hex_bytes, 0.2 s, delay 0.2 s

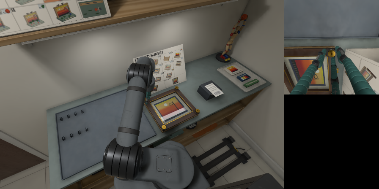R 28 767 590, 0 100 0, -93 0 38, 39. Base. Head -26 50. Camera 824, 0 77 64, 100 0 0

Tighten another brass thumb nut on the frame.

7FC7FD8008017FD82AD60800800800800800
